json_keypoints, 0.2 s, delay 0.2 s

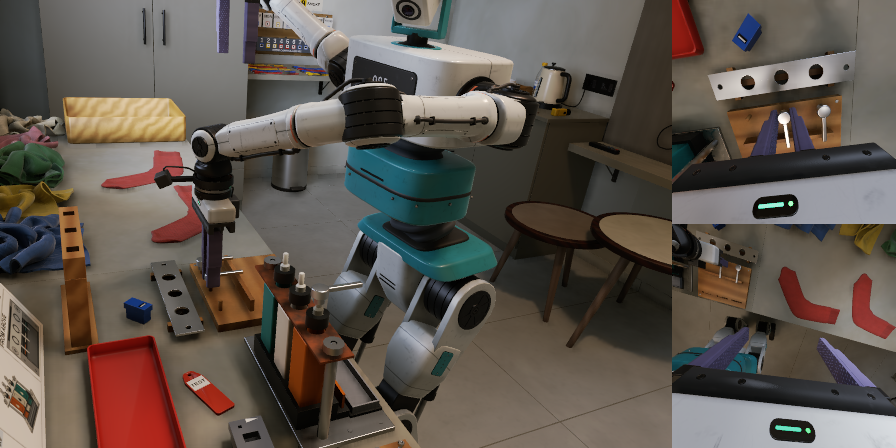R 330 -283 1194, 0 0 -100, 0 -100 0, 128. L 493 7 826, 1 0 -100, -13 -99 0, 22. Base. Camera 845 884 1362, -53 -75 -40, -84 54 10
{"right": {"points": [330.1, -282.7, 1313.7, 330.1, -208.8, 1193.7, 330.1, -356.8, 1193.8]}, "left": {"points": [492.0, 6.9, 946.5, 490.0, -14.1, 826.5, 495.4, 27.4, 826.4]}, "base": [0.0, 0.0, 0.000]}

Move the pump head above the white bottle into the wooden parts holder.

{"right": {"points": [330.2, -282.7, 1313.8, 330.2, -208.7, 1193.8, 330.2, -356.7, 1193.8]}, "left": {"points": [492.1, 7.0, 941.2, 491.4, -3.3, 821.3, 494.0, 16.7, 821.2]}}
